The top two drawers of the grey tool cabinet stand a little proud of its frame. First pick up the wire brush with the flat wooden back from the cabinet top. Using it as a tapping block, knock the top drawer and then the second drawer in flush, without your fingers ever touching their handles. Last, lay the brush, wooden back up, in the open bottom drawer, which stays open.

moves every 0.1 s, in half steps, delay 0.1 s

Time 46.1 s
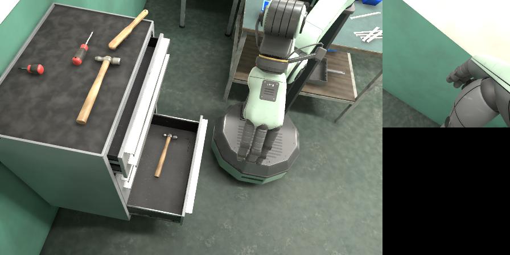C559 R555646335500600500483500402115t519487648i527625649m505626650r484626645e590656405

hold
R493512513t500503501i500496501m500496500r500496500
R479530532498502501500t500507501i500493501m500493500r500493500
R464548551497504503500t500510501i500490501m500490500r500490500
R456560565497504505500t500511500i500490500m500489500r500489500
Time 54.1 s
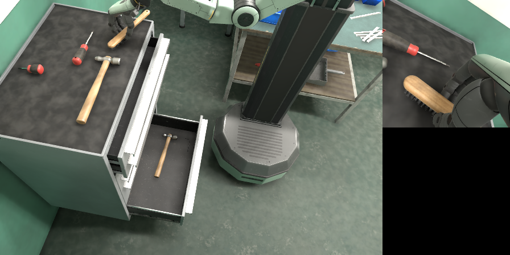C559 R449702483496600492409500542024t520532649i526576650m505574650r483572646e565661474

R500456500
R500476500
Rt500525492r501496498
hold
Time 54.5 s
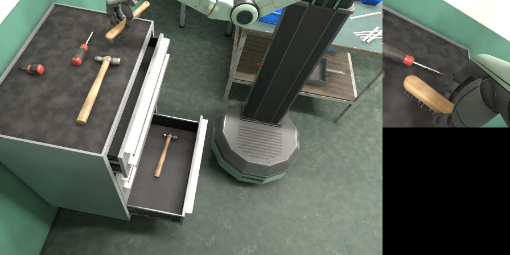C559 R449695483496600492409500542024t520532649i526576650m505574650r483572646e564660474

hold
R526496488498510501500
R553494477493520504500
R571496466492528508500
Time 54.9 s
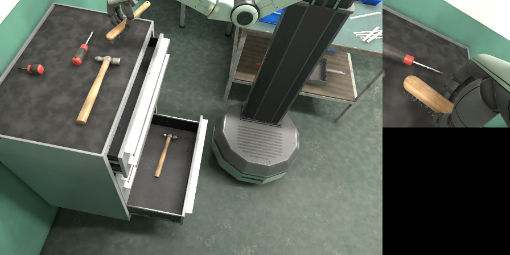C559 R455695481494599490413500549024t520532649i526576650m505574650r484572645e569666472

R580496461492532508500
R583502459490532508500
R580508461490532508500
R580512463492532508500
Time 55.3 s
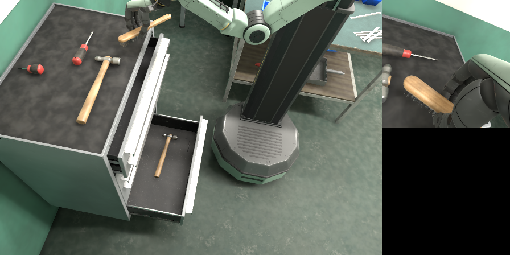C559 R470695473484598486425498567024t520532649i526576650m505574650r484572645e584679466

R578512462492534508500t499525492r500497499
R578514460492534508500
R578514460494532509500
R578516460496532509500
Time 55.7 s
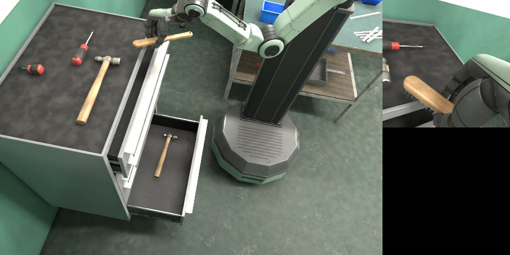C559 R487697465472595485445497584024t520532649i526576650m505574650r484572645e599688460

R578516460496534509500
R578516460496534509500
R576518460496532509500
R570532460499534504500
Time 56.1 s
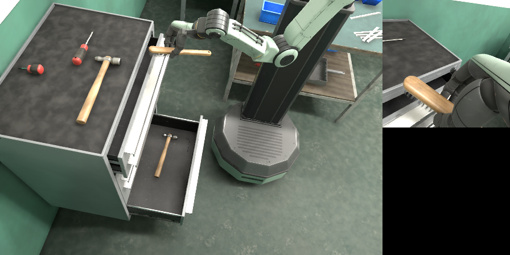C559 R505701455460591491471496596024t520532649i526576650m505574650r483572645e612694456

R561550462501534496500
R542568465500530485500
R523582473500528477500
R507590481499524473500
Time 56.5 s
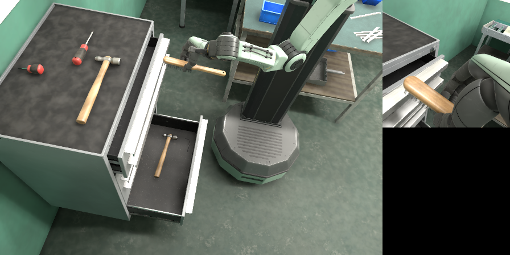C559 R516716448466594501495497600024t520532649i526576650m505574650r483572645e613693452

R496588484497518470500
R473570493496514474500
R452550500497510481500t498525492
R443526506497506489500
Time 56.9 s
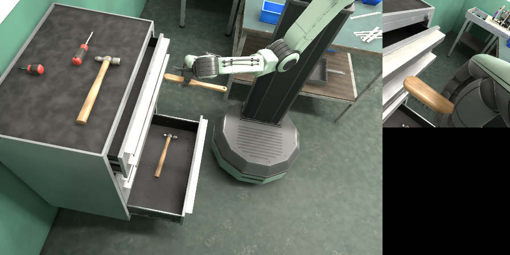C559 R512731446483599503506498600024t520532649i526576650m505574650r483572645e600687448

R440506509
R446496509
R455496507
R455496507
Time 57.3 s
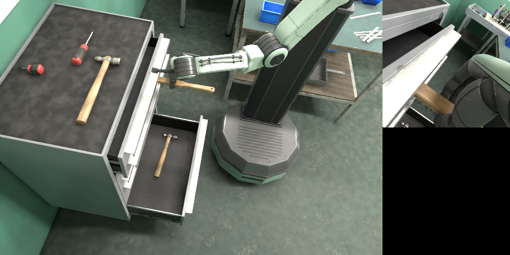C559 R501734448488599502508499600024t518532648i526576649m505575650r483573645e589680447

R453496507
R455498507
R461496507
R481496503
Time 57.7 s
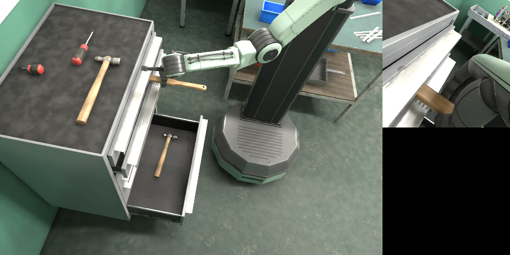C559 R491734450487599502508499600024t518532648i526576649m505575650r483573645e581674446

hold
R498498500
hold
Rt501525493i501485496m500494498
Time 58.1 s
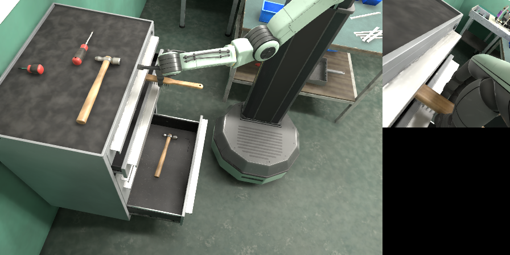C559 R490734450487599502508499600024t518532648i526576649m505575650r483573645e580674446

R504498499
R529498493
R561498489500502500500
R586496485
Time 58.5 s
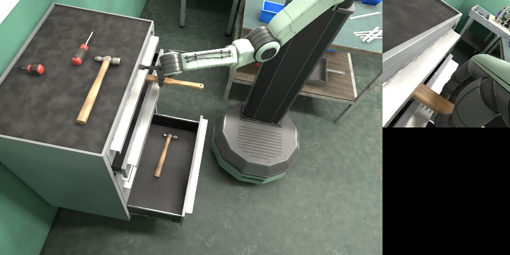C559 R494733449486599502508499600024t518532649i528575650m505574650r483573646e587679446

R598500482500504500500
R593520485
R575544488502502500500
R543572492t502526492i499487496
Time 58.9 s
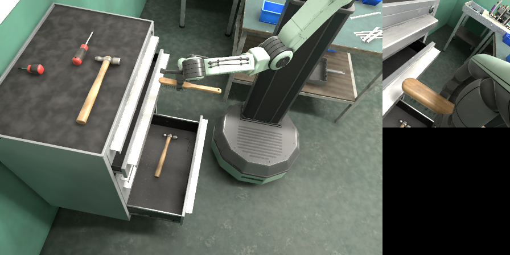C559 R514736445485599502510500600024t518532649i528575650m505574650r483573646e603689449

R509590498500502498500
R478582505
R457562508
R442532510
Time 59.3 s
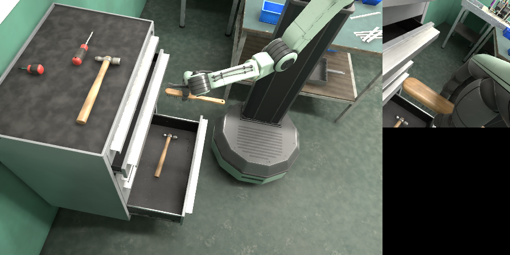C559 R512756446486599503511499599024t518532649i527575650m505575650r483573645e599686447

R437508511
R442496510
R450496510
R455496507
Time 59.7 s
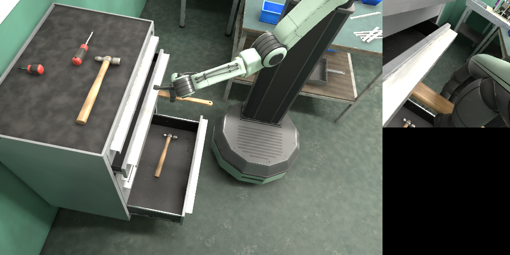C559 R500757448487599503511499599024t518532649i527575650m505575650r483574646e586678445

R451494506
R455496507
R459496506
R476496504
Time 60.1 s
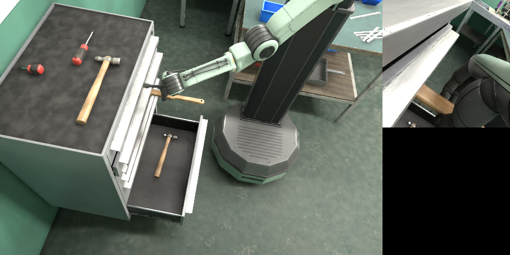C559 R491757450486599503511499599024t518532649i527576650m505575650r483573646e574667443

hold
hold
hold
R514500495500496500500t503526492i500486495
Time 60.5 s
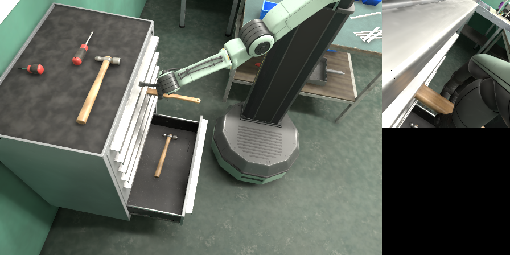C559 R490757450486599503511499599024t518532649i527576650m505575650r483573646e573666443

R529500493500492500500
R537502493500490500500
R539500491500490500500
R549504486500484500500
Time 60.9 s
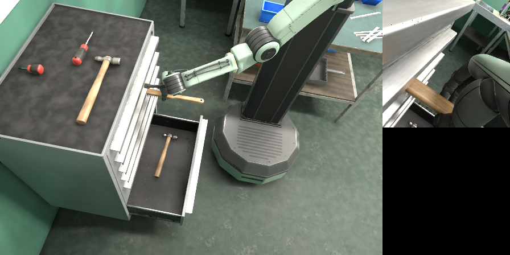C559 R496757448486599502505499600024t519532649i527576650m505574650r483573645e586678445

R555510479500476500500
R539516475498470500500
R514522470498466500500
R500526469499466498500
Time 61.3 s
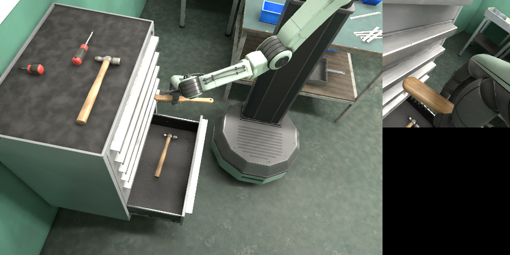C559 R505760442486599498482500598024t519532649i527576650m505574650r483573645e600687448

R496528468499466498500
R496526468498466500500
R498524468498466500500
R498524468499464498500
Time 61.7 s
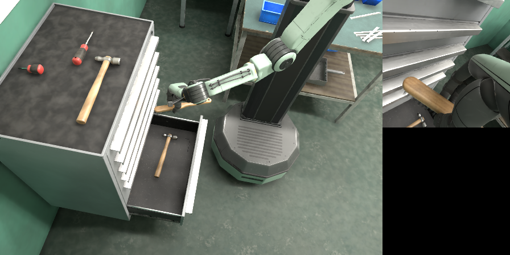C559 R504766435489599494456501590024t519532649i527576650m505574650r483573645e603689448

R495526470499464498500
R495526470498466500500
R496524468500466500500
R496524468500464500500
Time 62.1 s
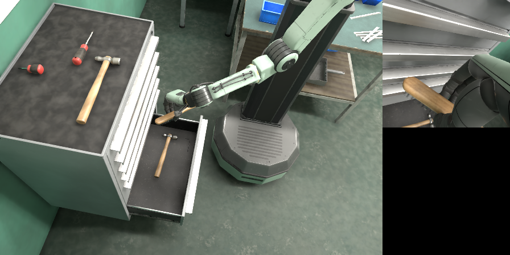C559 R503772428493599491434502575024t519532649i527576650m505574650r483573645e605689449

R496524468498464500500
R498526468499466498500
R495526470499466498500
R495524470498466500500
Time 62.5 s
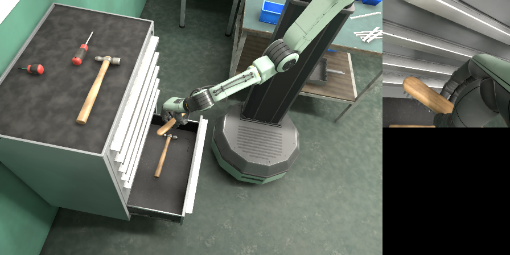C559 R503778421497599490418503557024t519532649i527576650m505574650r483573645e604689448

R496524468500466500500
R495522470500468498500
R494520474499470498500
R497516481498476500500
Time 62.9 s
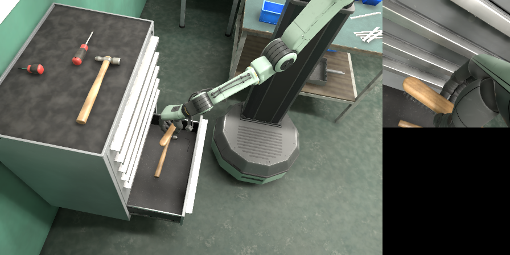C559 R502784414501599490405505531024t519532649i527576650m505574650r483573645e601687447

R497510487500484500500
R500504494500492500500
hold
R500500500
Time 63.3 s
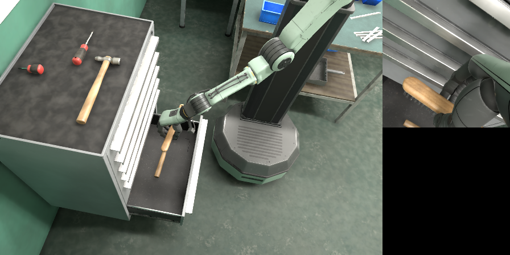C559 R501785412502599490403504523024t519532649i527576650m505574650r483573645e599687447

R500500500
hold
R500502500
R500510500e500512500
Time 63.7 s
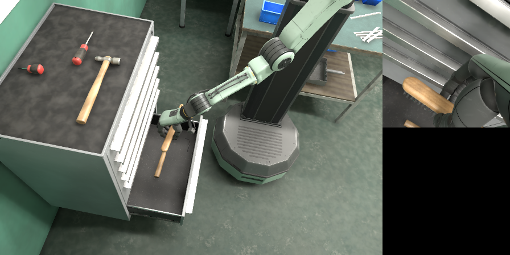C559 R501786412502599490403505524024t519532649i527576650m505574650r483573645e599686447

R500518500e502524500
R500528500e502532500
R500536500e500536500
R500544500e496538499
